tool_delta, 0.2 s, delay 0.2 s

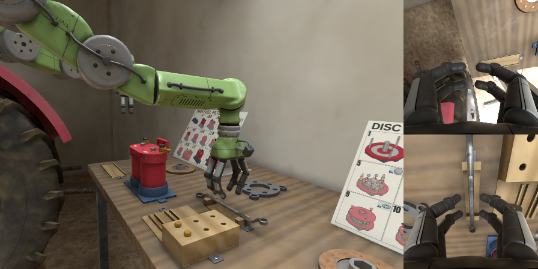R 73 239 629, 0 100 0, -84 0 -54, 34, tips 18 -25 147, 18 25 146, -18 24 147, -18 -24 147. L -367 77 1182, 0 100 0, 33 0 -94, 15, tips 19 15 131, 18 -16 131, -18 -15 131, -18 16 131. Base. Camera 1109, 0 14 99, 100 -2 0

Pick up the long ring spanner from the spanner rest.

R500501532500500500481t500507499i500491498m500491498r500509498 L500500500500500500501t500500500i500500500m500501500r500500500 B500500500
